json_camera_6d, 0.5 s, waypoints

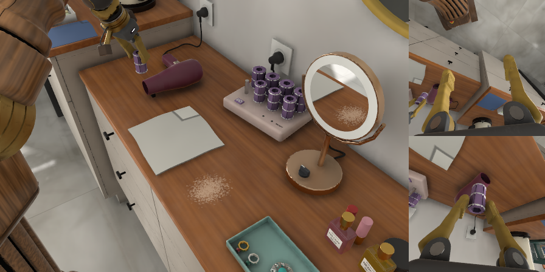R -181 -224 912, 26 44 86, -82 -37 43, 33. L -578 -225 786, 3 73 68, -97 -13 19, 100. Camera 622, -4 -73 -68
{"right": {"position": [-0.181, -0.224, 0.912], "rotation": [-0.509, 0.819, -0.265, -0.821, -0.371, 0.433], "gripper": 0.033}, "left": {"position": [-0.578, -0.225, 0.786], "rotation": [-0.228, 0.666, -0.710, -0.973, -0.130, 0.191], "gripper": 0.100}}

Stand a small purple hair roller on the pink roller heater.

{"right": {"position": [-0.040, -0.223, 0.905], "rotation": [-0.773, 0.633, -0.042, -0.504, -0.573, 0.646], "gripper": 0.000}, "left": {"position": [-0.578, -0.225, 0.786], "rotation": [-0.228, 0.667, -0.710, -0.973, -0.130, 0.190], "gripper": 0.100}}
